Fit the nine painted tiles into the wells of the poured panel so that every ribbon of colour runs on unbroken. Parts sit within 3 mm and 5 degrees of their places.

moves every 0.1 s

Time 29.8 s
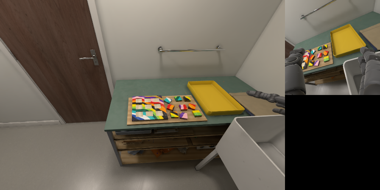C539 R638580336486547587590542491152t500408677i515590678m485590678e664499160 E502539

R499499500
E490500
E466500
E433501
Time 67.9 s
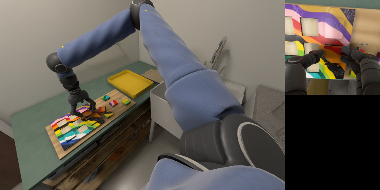C540 R405638370500600500568500573045t500466676i515533678m485533678e499507397 E458540

R500504499t500507499i500494499m500494499
R500502499t500502500i500498500m500498500
R500501499t500499500i500501500m500501500
R500500499t500498500i500502500m500502500
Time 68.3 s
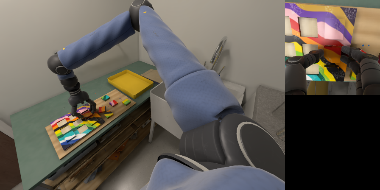C540 R405640370500600500568500573047t500464677i515534678m485534678e499508397 E458540

R500500499t500497500i500504500m500504500
Rt500497500i500504500m500504500
hold
Rt500498500
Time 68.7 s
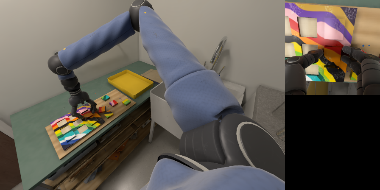C540 R405640370500600500568500573055t500461677i515538678m485538678e499508397 E458540

hold
hold
R500496499t500499500
R500493499
R501489500
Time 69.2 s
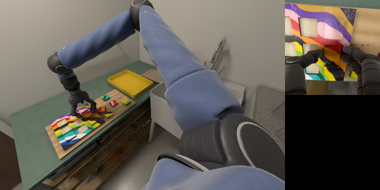C540 R405639370500600500568500573056t500460677i515538678m485538678e499507397 E458540

R502486503
R506485514500499500500
R510486526e519493503
R515489537500498500500e523495504
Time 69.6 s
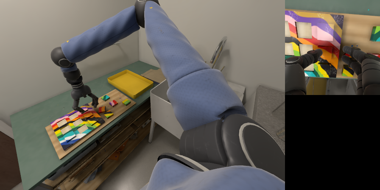C540 R409633379500600500567500574056t500460677i515538678m485538678e505504397 E458540

R518492546e527499506
R520496550500498500500e526503507
R520499550501497500500e523503506
R519504549501497500500
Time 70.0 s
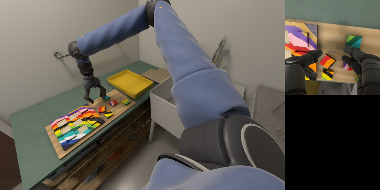C540 R417632401500600500564501577056t500460677i515539678m485538678e517503400 E458540

R518508546
R515509537501499500500
R511509526501498500500e510522509
R506506514e506522508
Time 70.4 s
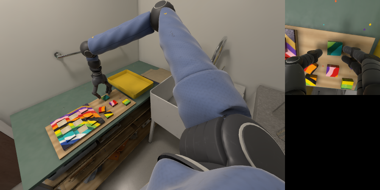C540 R424637416500600499562501578056t500460677i515539678m485539678e524509403 E458540

R502504504
R499500499
R500499498
hold
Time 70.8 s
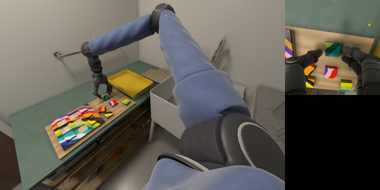C540 R424638416500600500562500578056t500460677i515539678m485539678e524511403 E458540

hold
R500505499500501500500
R500512500
R500513500
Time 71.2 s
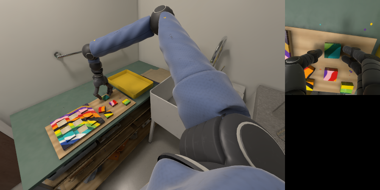C540 R424641417500600500563500578056t500460677i515539678m485539678e524513404 E458540

R500510499t500504500i500496500m500496500
R500505498t500505500i500495500m500495500
R500502498t500505500i500495500m500495500
Rt500505500i500495500m500495500
